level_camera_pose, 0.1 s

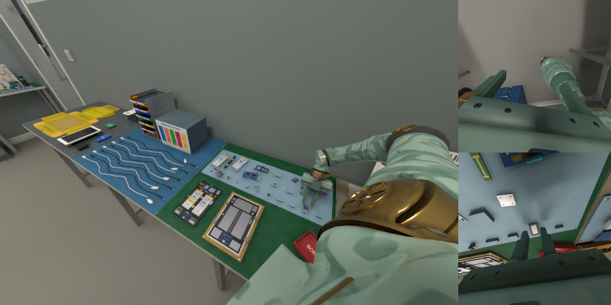R 350 593 394, -23 88 -41, 87 -1 -49, 24. L -481 367 -119, 0 100 0, 79 0 62, 110. Base. Camera 1529, 0 62 78, 100 0 0
R588648348477588459587499451024 L380592220500600500579500562110 B500500500

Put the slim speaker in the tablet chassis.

R587650348478588459587499451022
